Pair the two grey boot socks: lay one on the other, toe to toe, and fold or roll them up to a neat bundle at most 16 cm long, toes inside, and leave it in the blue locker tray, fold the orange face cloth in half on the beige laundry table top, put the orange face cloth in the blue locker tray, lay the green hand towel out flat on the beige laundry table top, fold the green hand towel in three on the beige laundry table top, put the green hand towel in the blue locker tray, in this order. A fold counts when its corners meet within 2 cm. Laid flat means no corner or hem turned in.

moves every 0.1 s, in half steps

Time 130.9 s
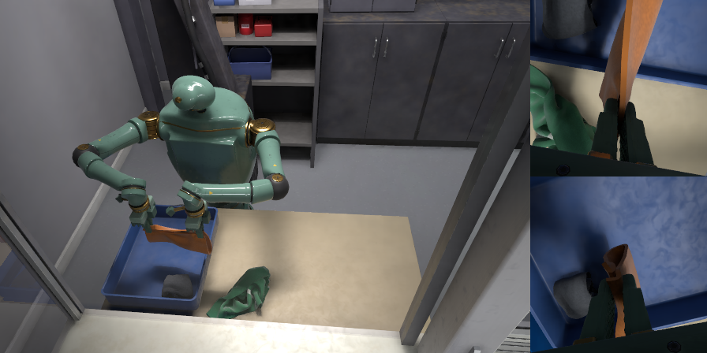C544 R380784477500600500515500599010e324731522 L430785469500600500514500599005e499742488

hold
hold
hold
hold
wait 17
R479500538504498500500 L480500542502498500500
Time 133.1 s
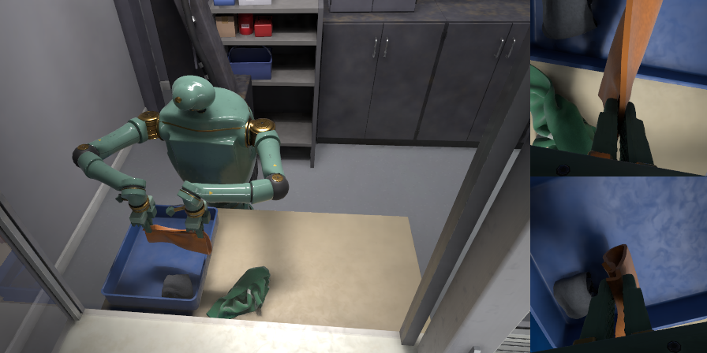C544 R380784477500600500515500599010e324731522 L430785469500600500514500599005e499742488

R457500577506496501500 L459500583506496499500
R448498592508496499500 L449498598508496499500
R450500590510496499500 L451500598510496499500
R455506582510496499500 L456506592510496499500
R459512575510496501500 L461514583510496499500e458508498
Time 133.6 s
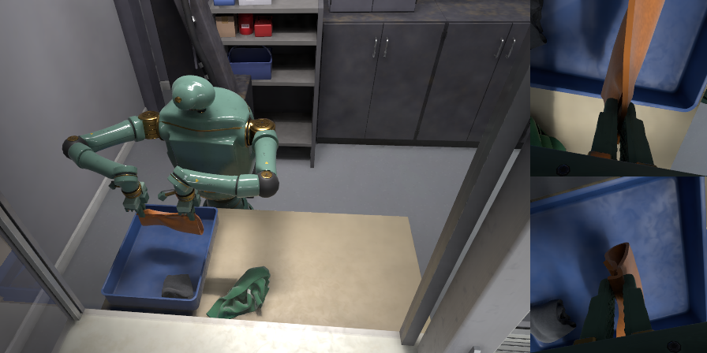C544 R368785499501600506511493599010e308731536 L418786493501600507510493599005e490737487

R465528559512496501500 L468528565510498499500
R475544538512496499500 L476546540512498501500
R487562513512498499500 L487564513512498501500
R497572494512500499500 L497572494512500499500
R498566480508500501500 L498566480508500499500
